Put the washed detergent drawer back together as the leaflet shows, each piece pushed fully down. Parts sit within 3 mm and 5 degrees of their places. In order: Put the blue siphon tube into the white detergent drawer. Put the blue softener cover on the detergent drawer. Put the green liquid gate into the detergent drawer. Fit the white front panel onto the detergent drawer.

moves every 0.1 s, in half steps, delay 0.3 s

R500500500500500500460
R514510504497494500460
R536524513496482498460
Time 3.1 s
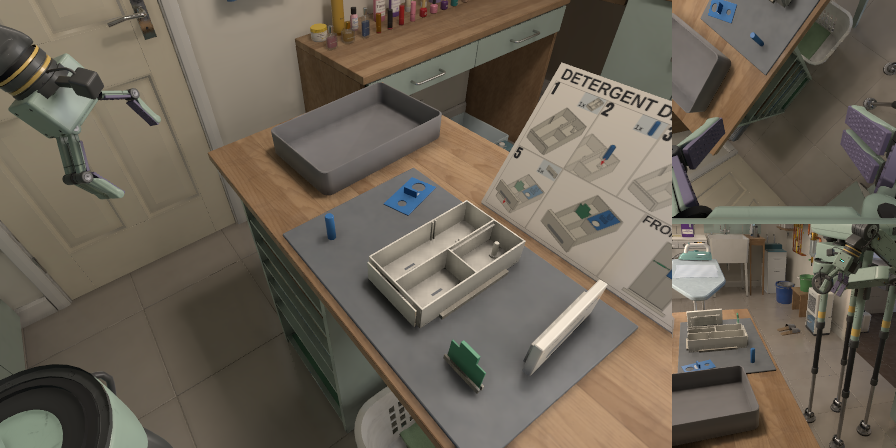C544 R421583372537591518473529408120e357573296

R559540522494468499460
R575550527492456499460
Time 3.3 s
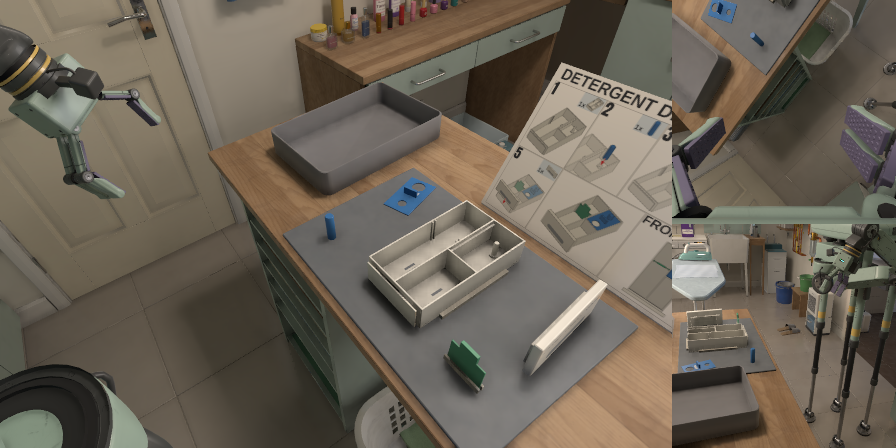C544 R422584372537591518475528407114e357573296

R588558530489446496460
R590560533488440494460
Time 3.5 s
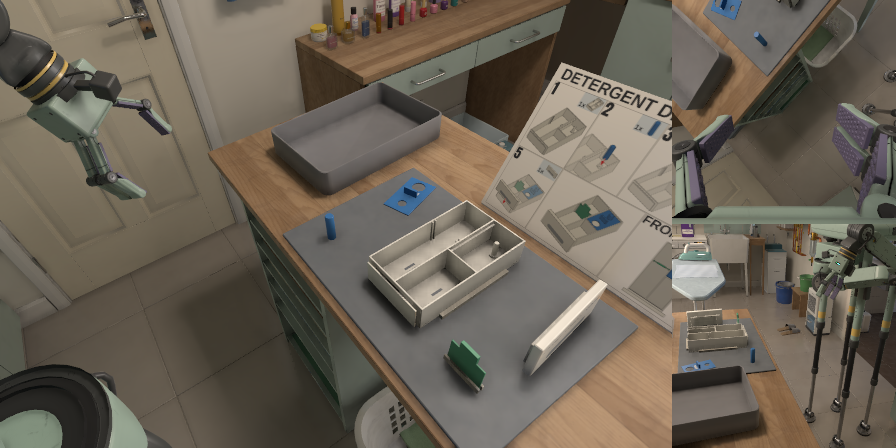C544 R428588374535592519485526405097e358572298

R589560532489436493460e532478554
R589560532491434492466e535500569
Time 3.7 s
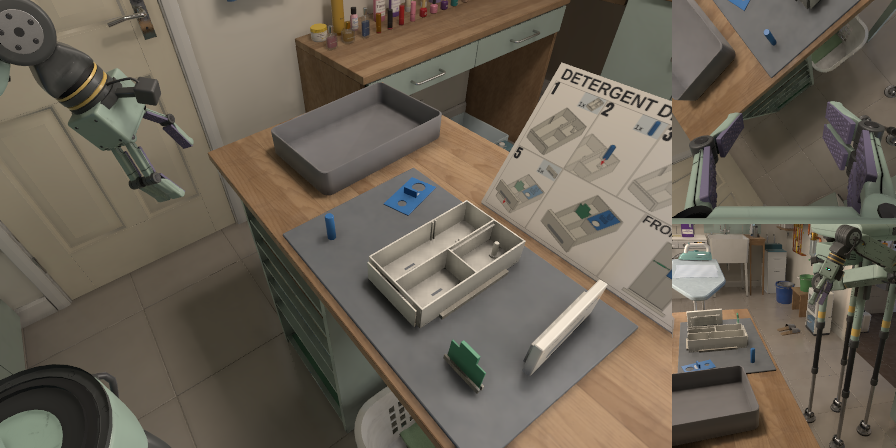C544 R437594378532592522504522403079e360568301

R590560533493432491500e541510580
R590558533494434489500e547514582
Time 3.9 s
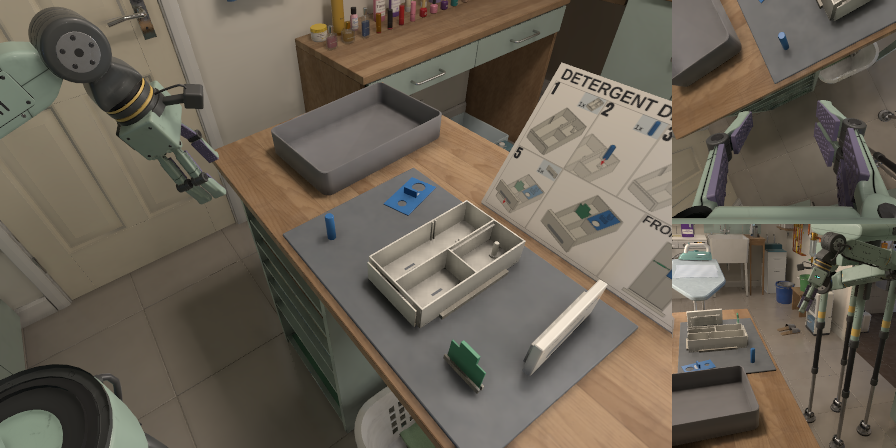C544 R446600381528593525526517405060e364565306

R590560530496434488500e555512582
R589562532497436487500e562522584
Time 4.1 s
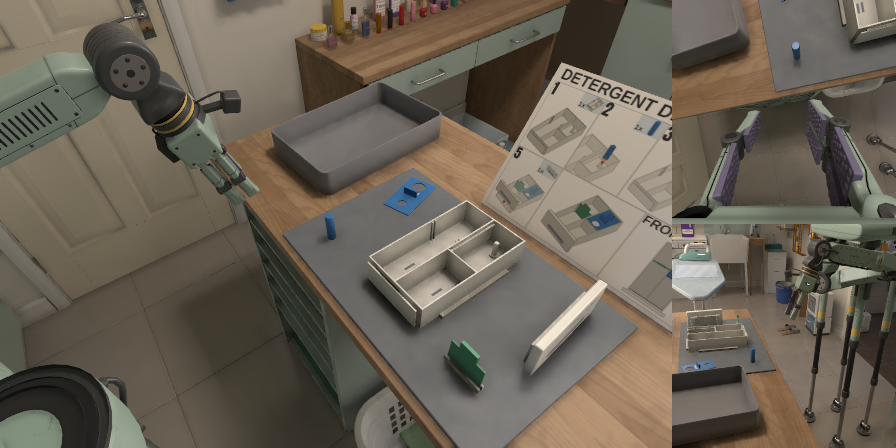C544 R455606385525593528549513414042e368566315

R587562533498440488500e566518580
R585566532500444487500
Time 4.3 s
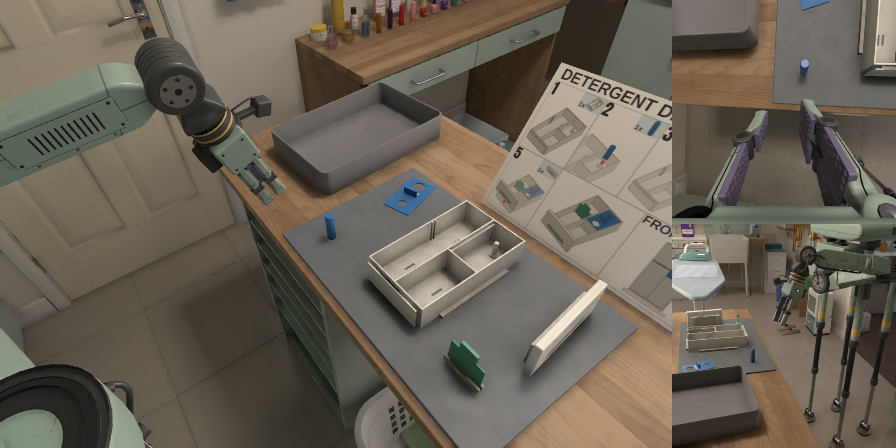C544 R465613388521593532568509428036e374567324

R568562528501456489500
R546554520501470492500
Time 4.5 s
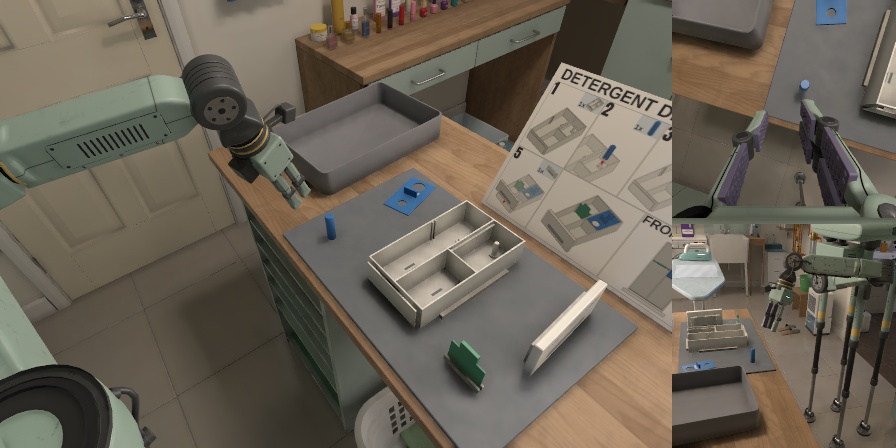C544 R474619391517592535583505444036e381569332

R524534511501482494500
R509516505
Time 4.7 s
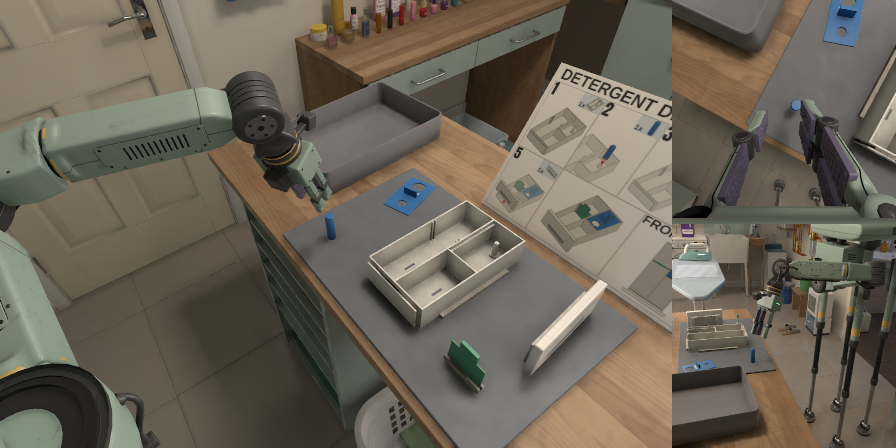C544 R482626394515592537591502459036e388570339

hold
hold
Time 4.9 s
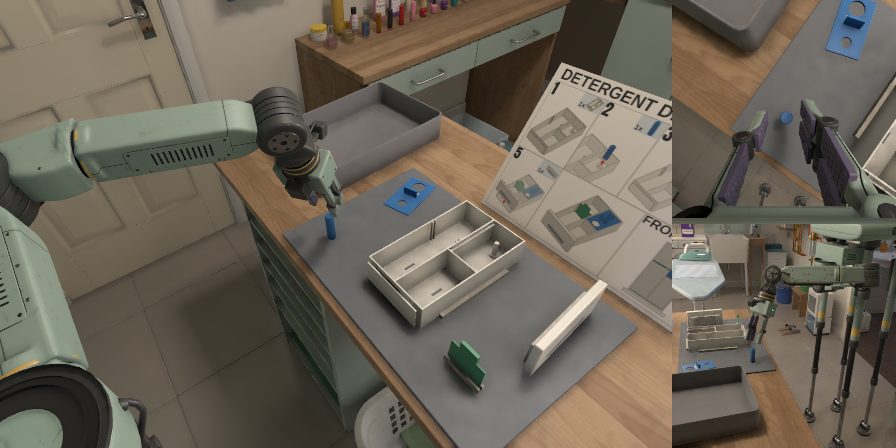C544 R484630396514591538594500466036e391571341

R500502500
R501516502
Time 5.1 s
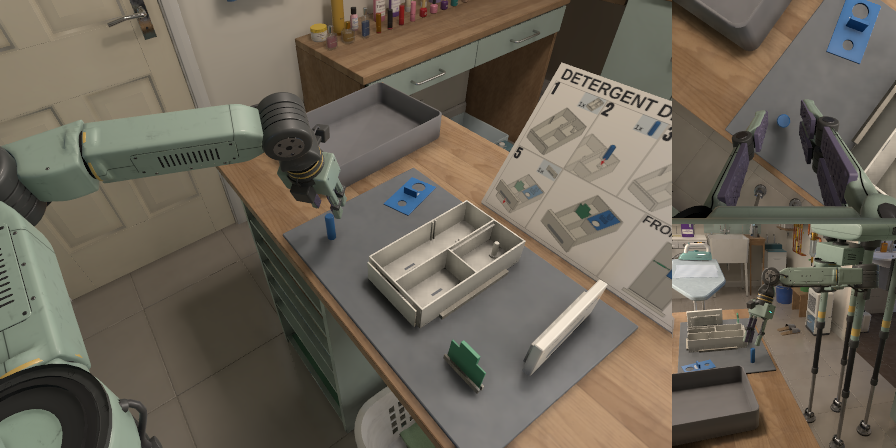C544 R485631396514591539594500466036e391571342

R501532504
R501538504
R501536504
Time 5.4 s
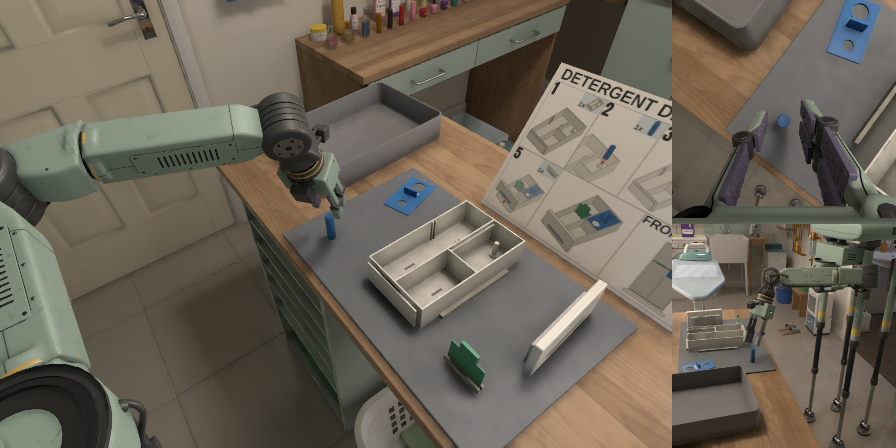C544 R485631396514591539594500466036e391572342

R501530502
R502522503
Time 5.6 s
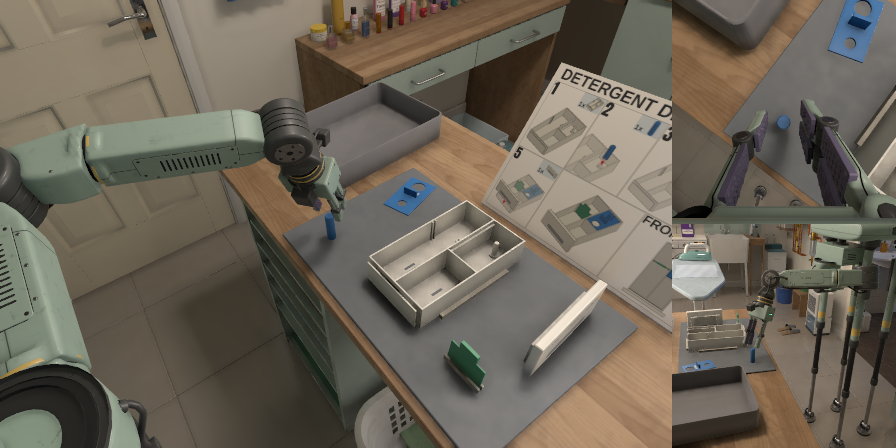C544 R485635396514591539594500466036e391574342

R501512502
hold
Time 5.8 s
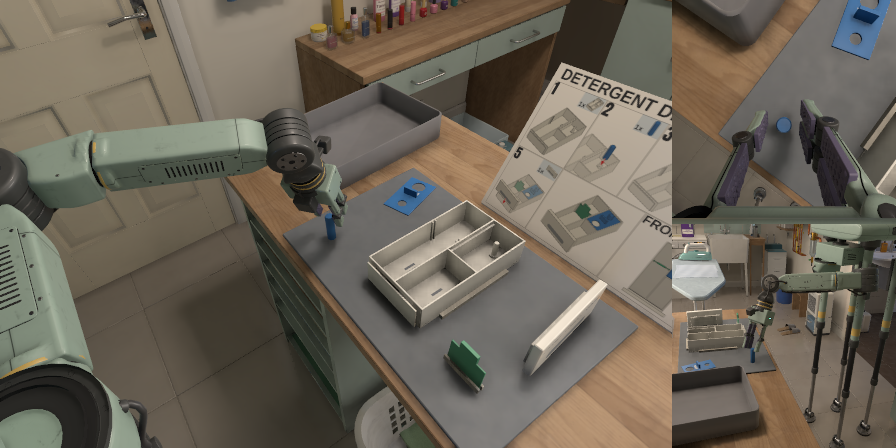C544 R485639397514591539594500466036e391575343

hold
R500500500500500500464
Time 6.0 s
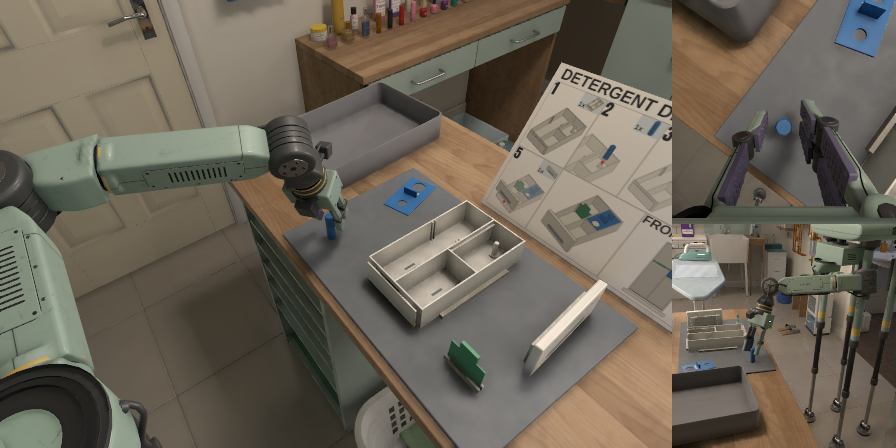C544 R485641397514591539594500466036e392576343

hold
hold
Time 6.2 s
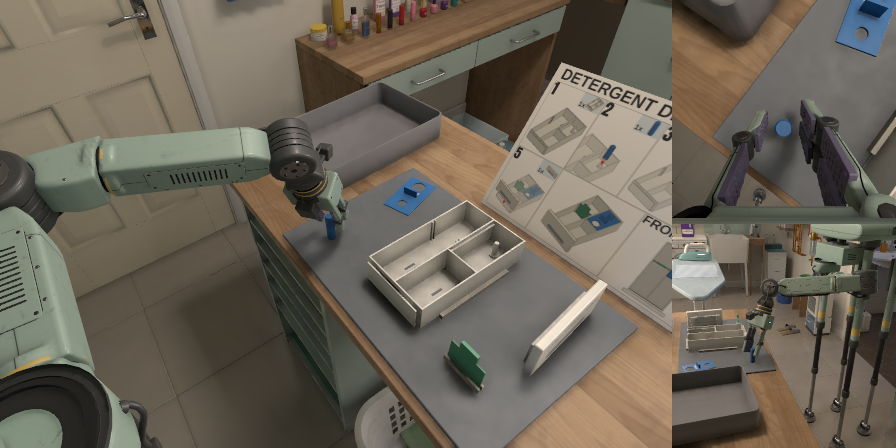C544 R485641397514591539594500466036e392576343

hold
hold
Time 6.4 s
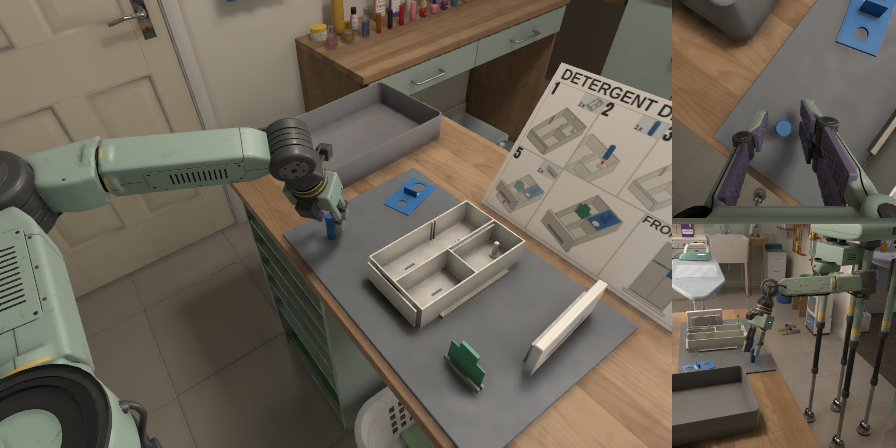C544 R485641397514591539594500466031e392576343

hold
hold
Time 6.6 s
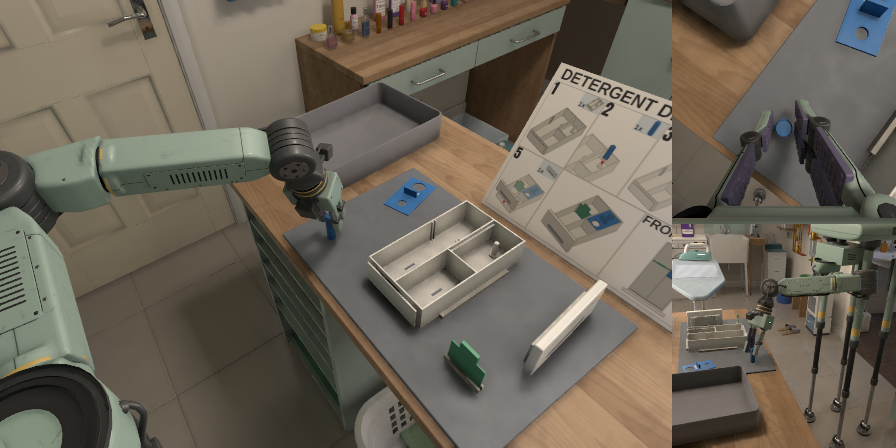C544 R485641397514591539594500466017e392576343

hold
hold
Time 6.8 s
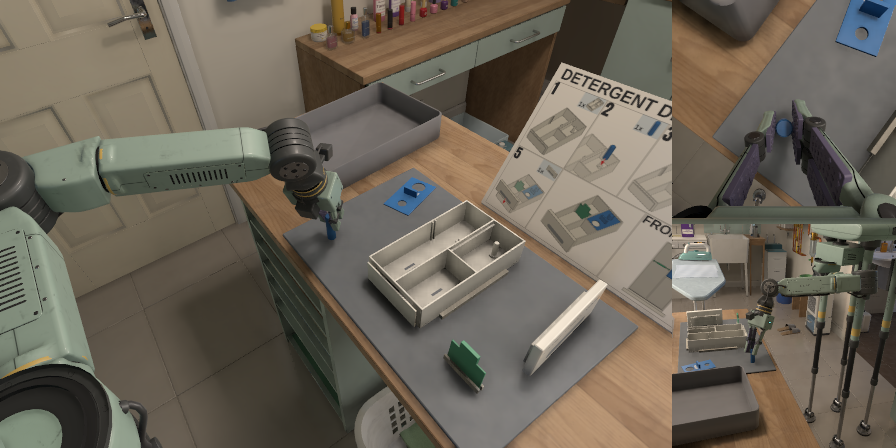C544 R485641397514591539594500466017e392576343

hold
R502482499500502500500
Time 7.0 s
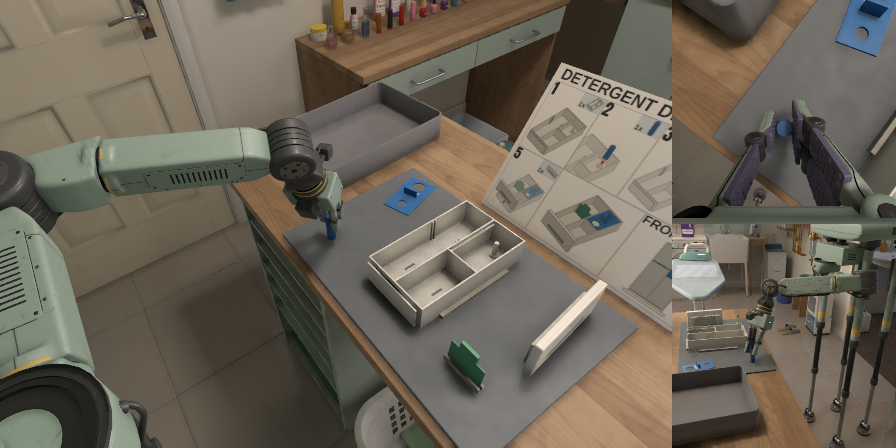C544 R485641397514591539594500466017e392576343

R509462498500504500500
R531448494500506500500
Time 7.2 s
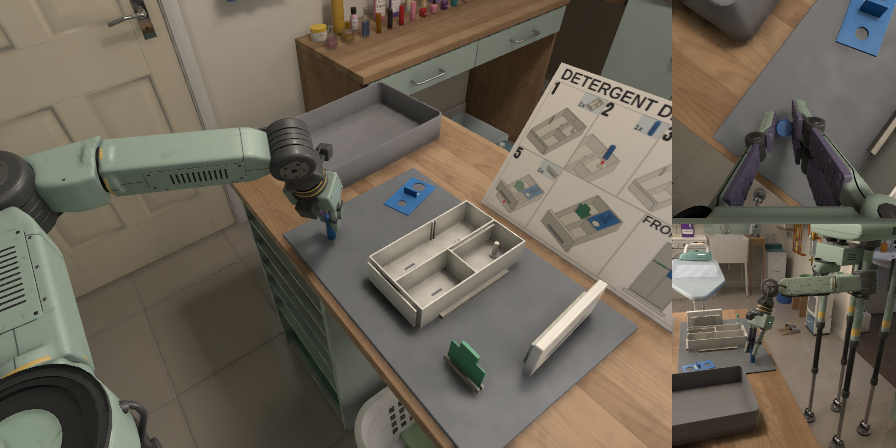C544 R485641397514591539594500466016e392576343

R556444486500510500500
R579454481500514500500
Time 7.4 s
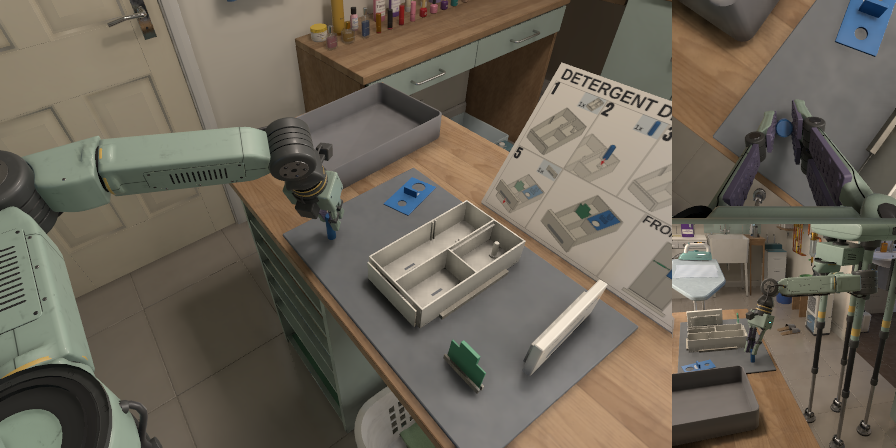C544 R485639397514591539594500465016e392575343

R591466479500516500500
R597476477500518500500
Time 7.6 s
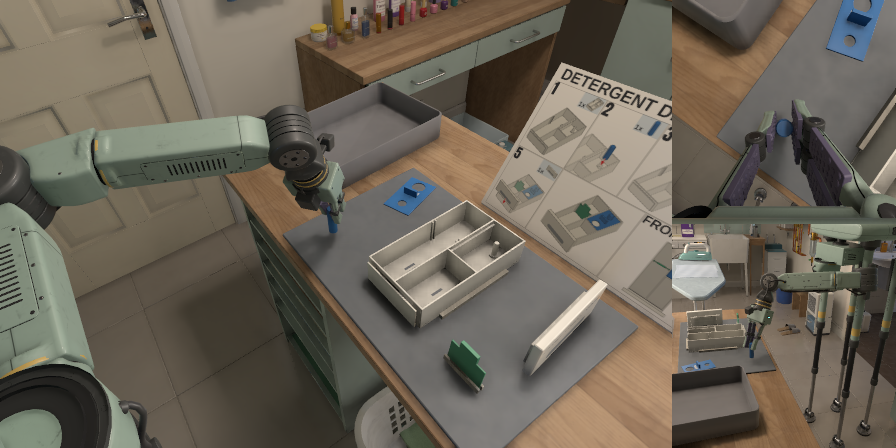C544 R489633396516591538593500463016e396572345

R600482474499520498500
R598488476500520497500
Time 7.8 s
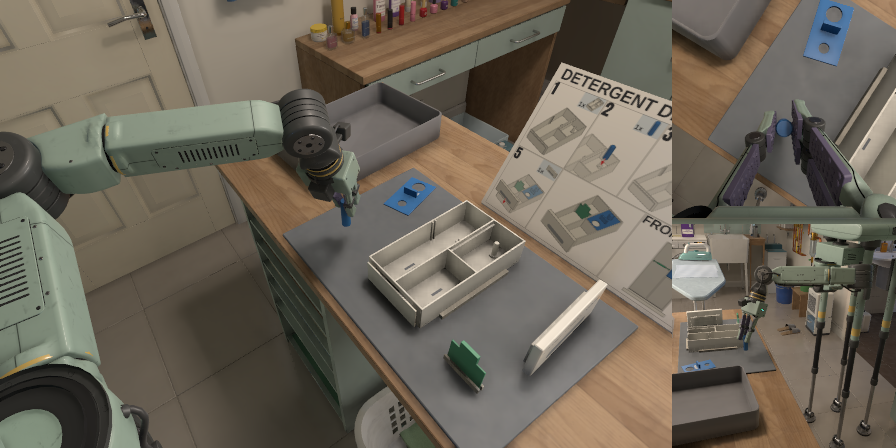C544 R498629394517591537591500458016e402570347

R598488476500520497500
R601490476500520500500
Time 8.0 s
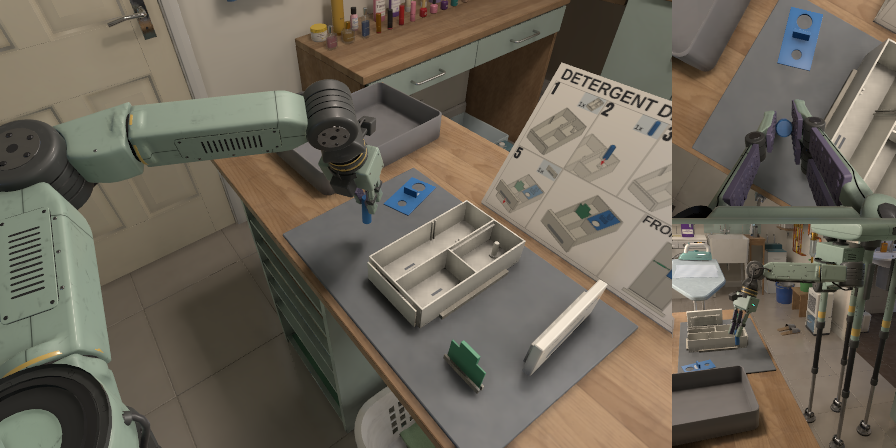C544 R509626391520591536588500452016e410569351

R600490474500520500500
R600490474500520497500
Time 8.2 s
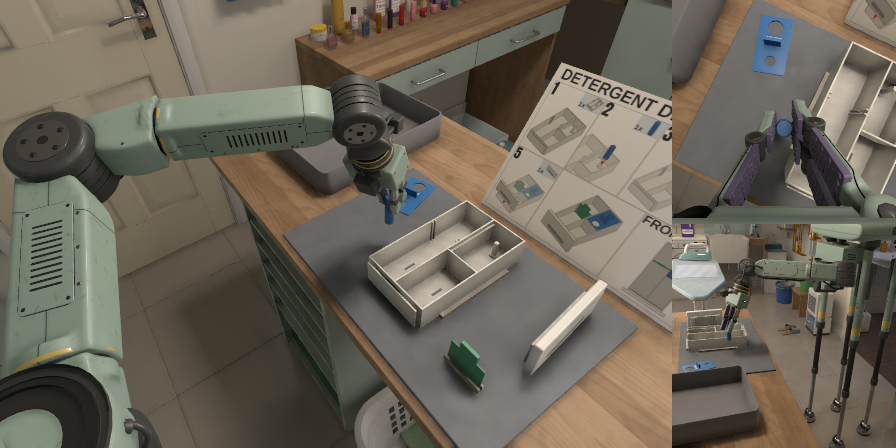C544 R519625389523591534584499445016e418570353

R600490474500518497500
R601494476500518497500
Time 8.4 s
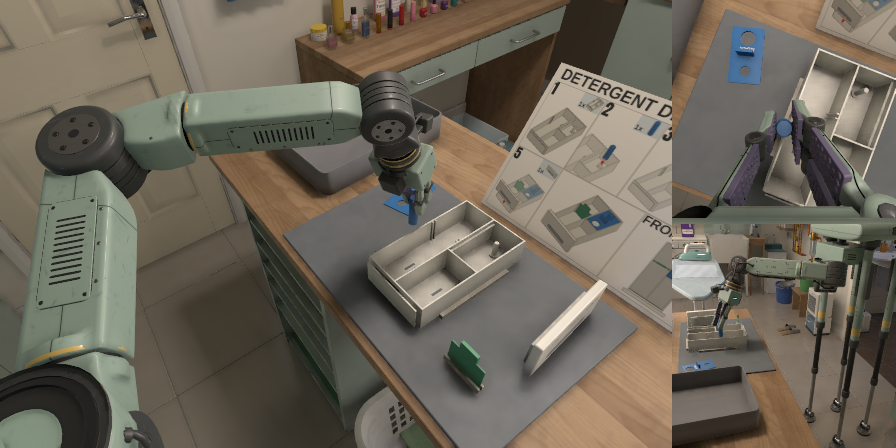C544 R530624386525592532580500439016e427570355

R598500476502516499500
R579512481502514499500
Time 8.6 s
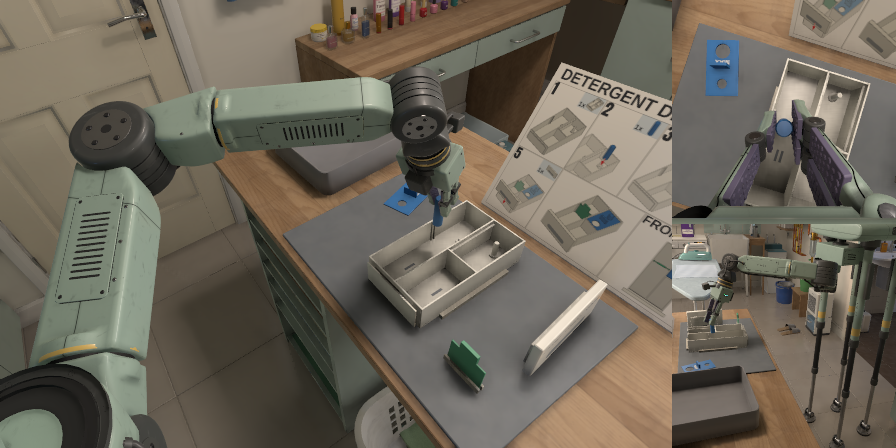C544 R540623384528591530575499434016e436570356

R560524486502510499500
R531530494
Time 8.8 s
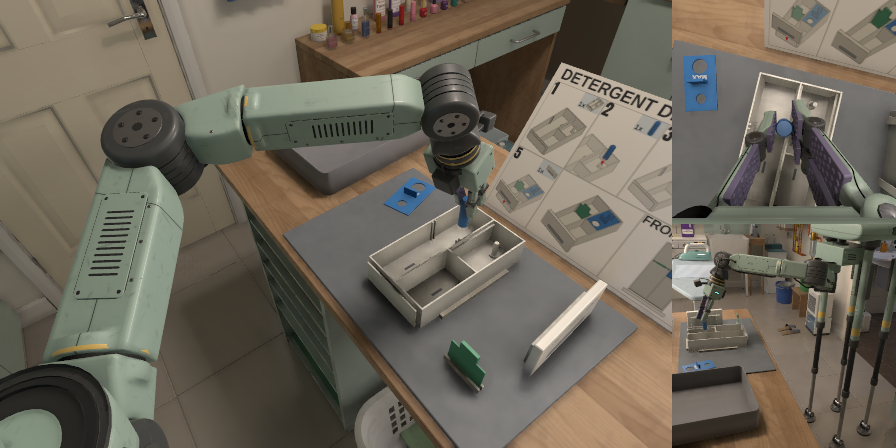C544 R551622381530591528571499429016e445571356

R510530497499502498500
R500518500
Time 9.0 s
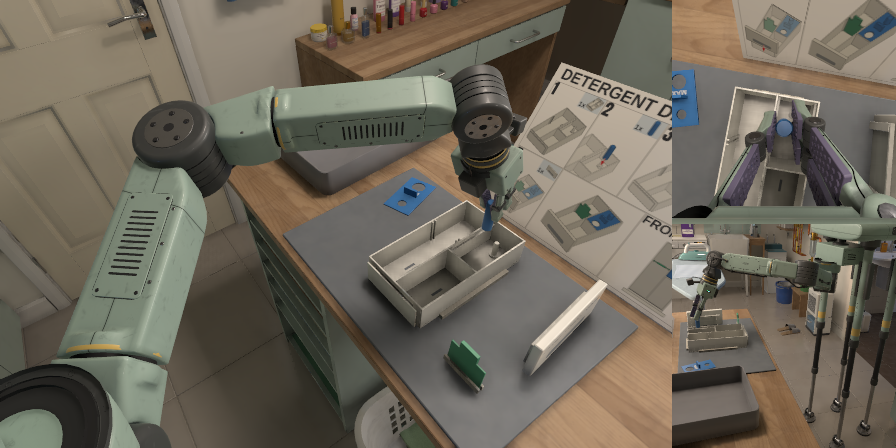C544 R559624379531591527567499426016e451573356

hold
hold
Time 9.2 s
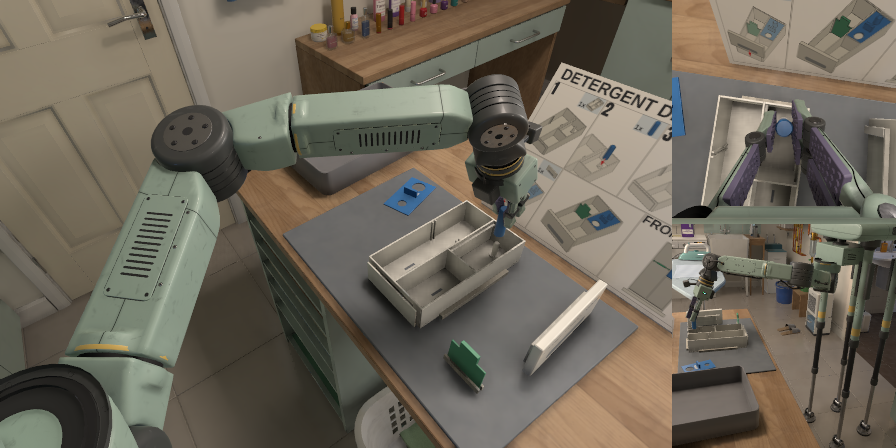C544 R562627378531591527567499425016e452575356

hold
R500514500
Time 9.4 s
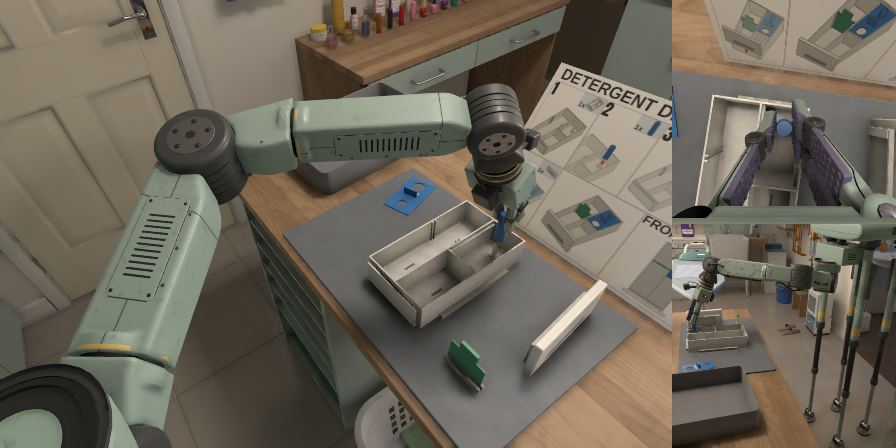C544 R562629378532591526566498425016e452575357

R500528500501500502500
R500538500
R500536500
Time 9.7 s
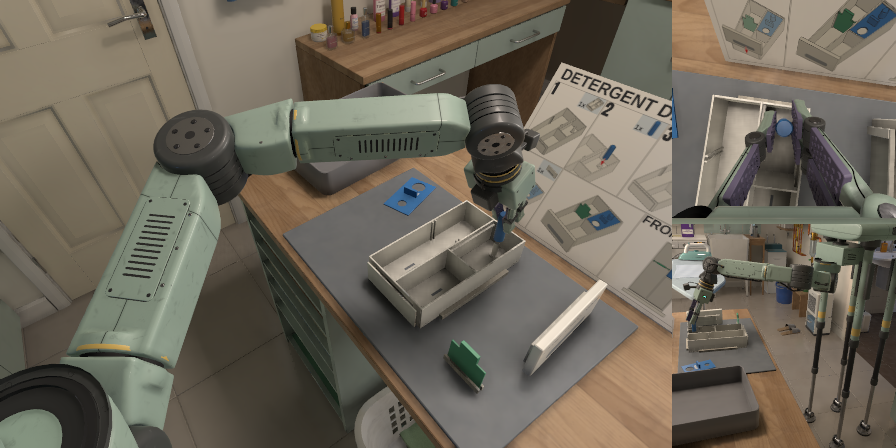C544 R562629378532591526566498425016e452575357

R500534500
R500528500
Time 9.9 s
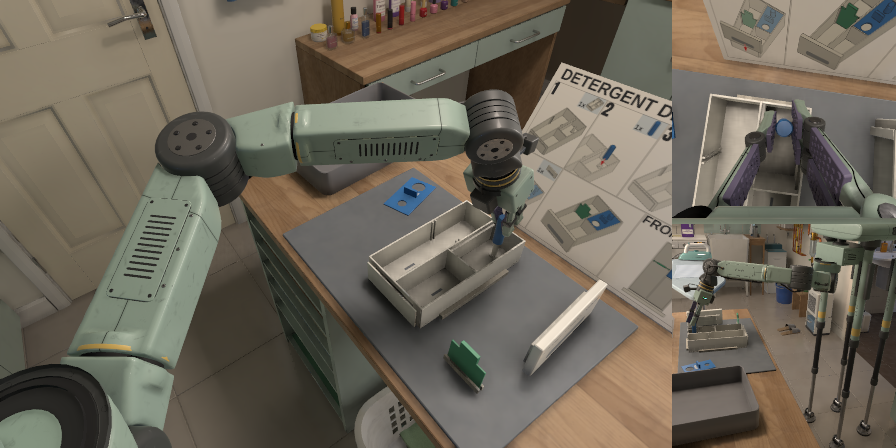C544 R562633378531591526566499425016e452577357

R500518500
hold
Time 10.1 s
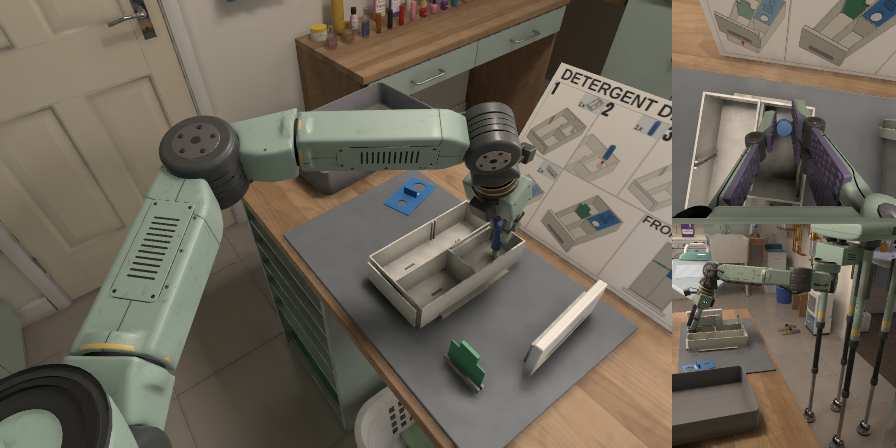C544 R562636378531591526566499425016e452579357

hold
R500502500500500500510
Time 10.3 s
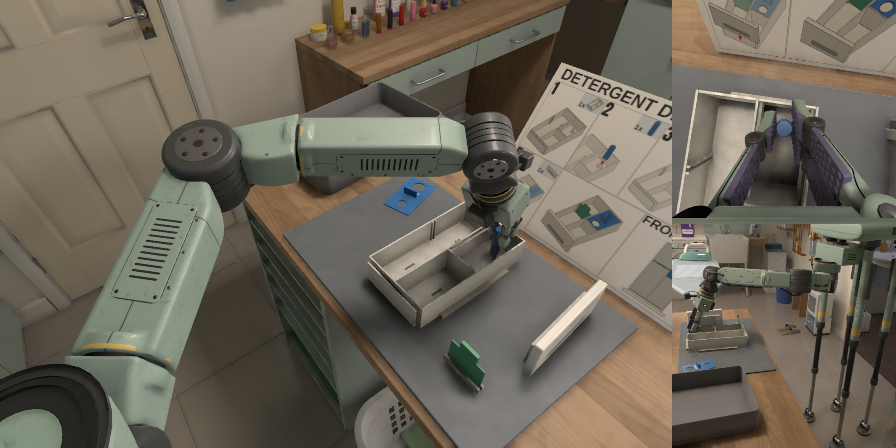C544 R562639378531591526566499425016e452580358

hold
hold
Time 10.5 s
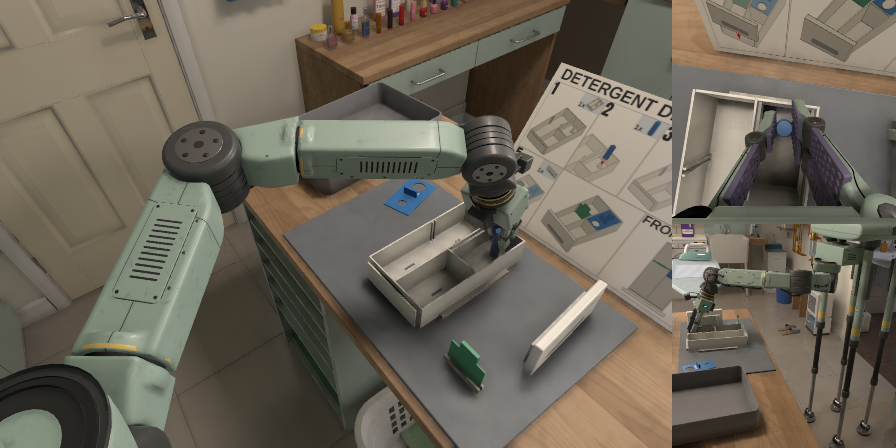C544 R562639378532591526566499425016e452580358

hold
hold
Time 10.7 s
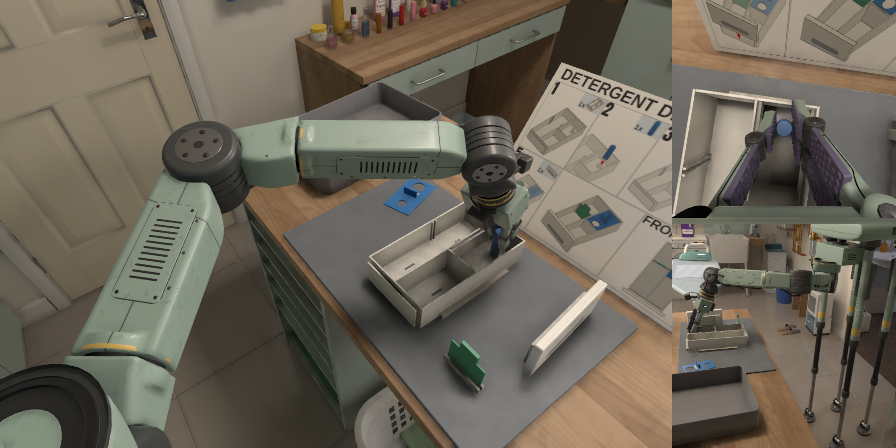C544 R562639378532591527566499425018e452580358

hold
R500486500
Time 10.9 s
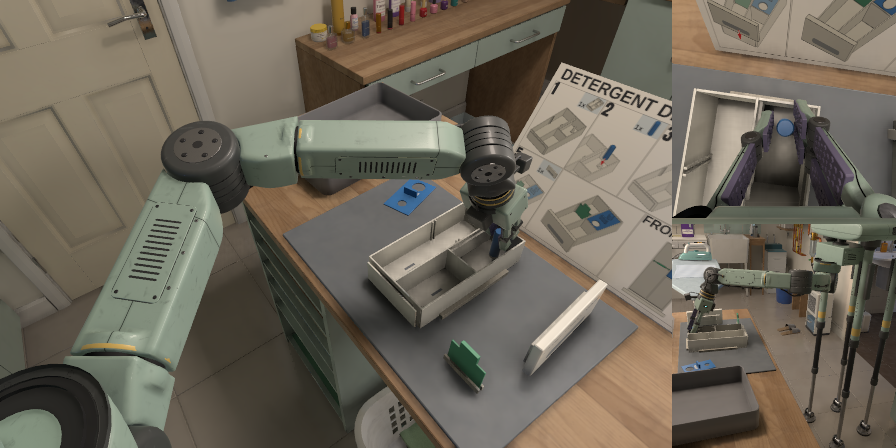C544 R561639379532591527566499425026e452580358

R500460500500498500500
R498430507497482500495
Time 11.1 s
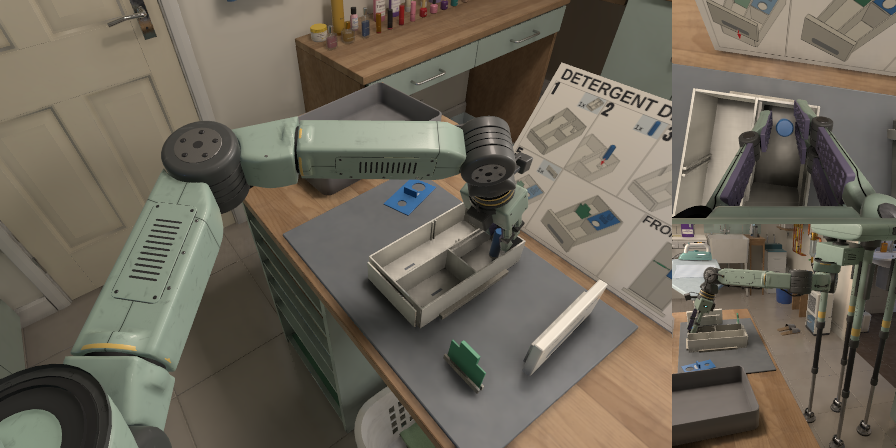C544 R562639378532591527566499425026e452580358

R491412515493456498500
R478420533492438496500
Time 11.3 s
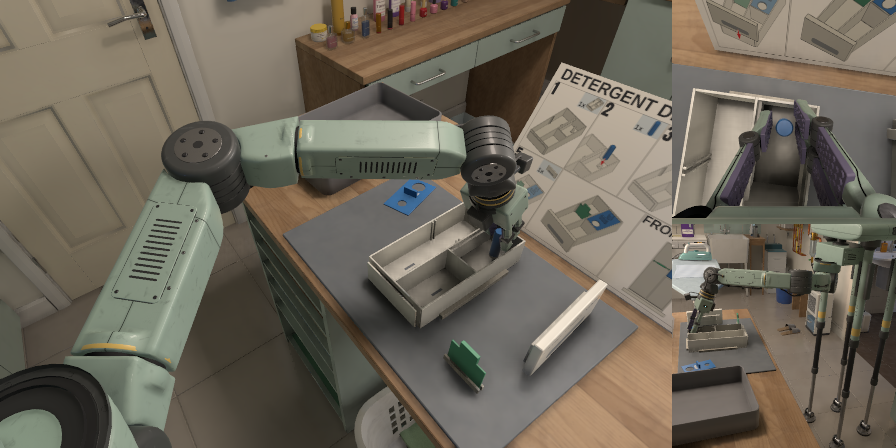C544 R562637378532591527566499425026e452578357

R459454558492428496500
R449494574492424496500
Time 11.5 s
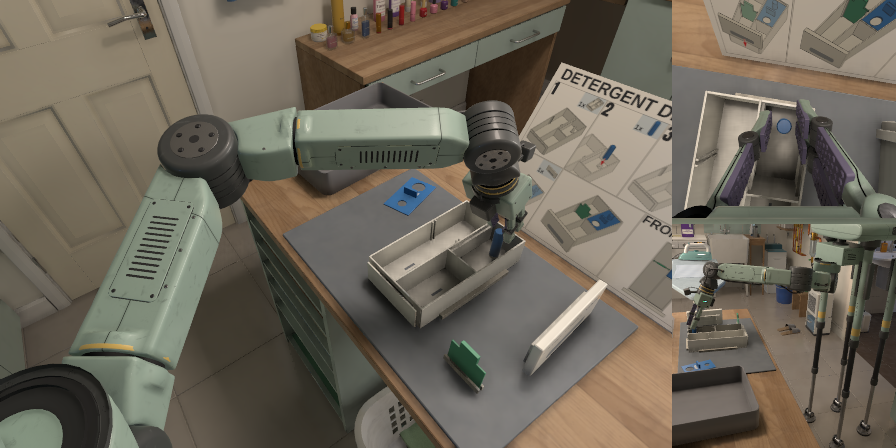C544 R561629379530591528572497431025e453573356

R448518577493426498500
R450524573493428501500
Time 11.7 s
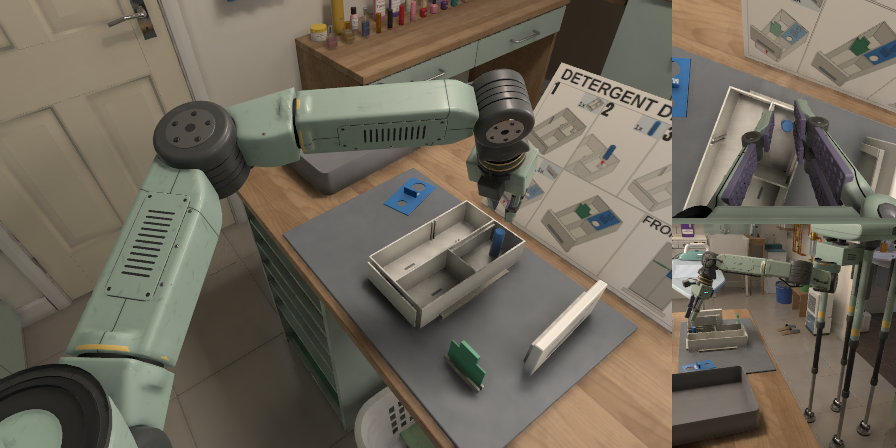C544 R558621383524592532587494451022e454569355

R449526571494426502500
R449526571495424504500
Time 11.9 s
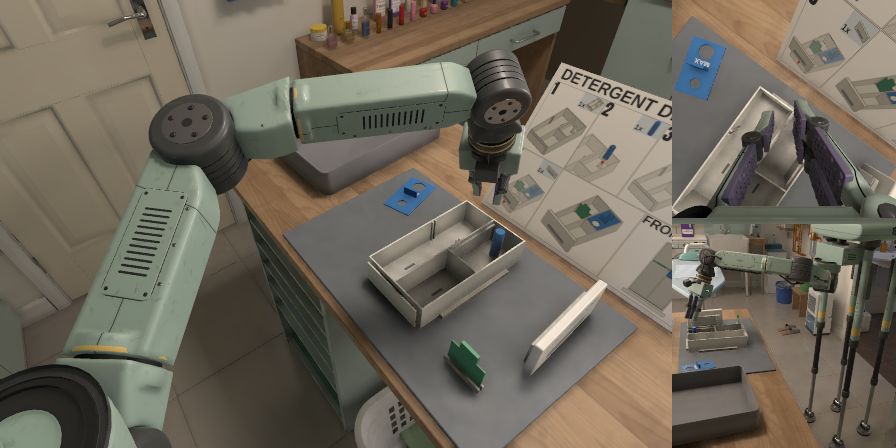C544 R553622391516593534597492477022e454569355

R449526571498426507500
R449530574500426510500
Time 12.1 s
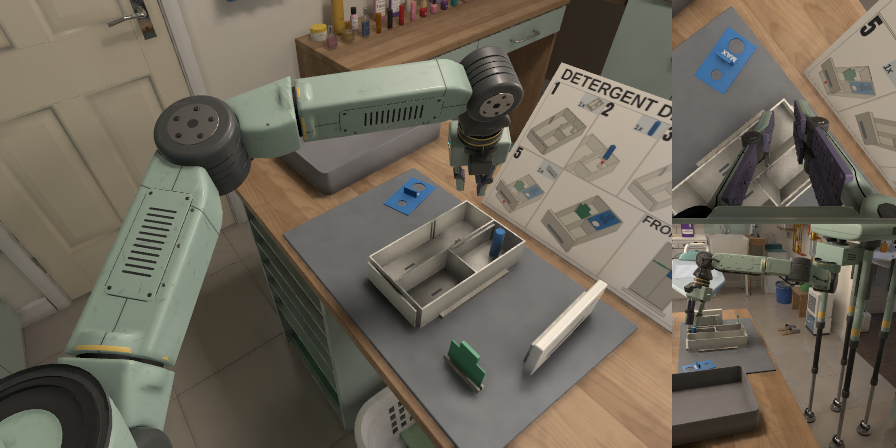C544 R547624399507594534600492504022e457570354

R450536575502428512500
R453540566504438512500
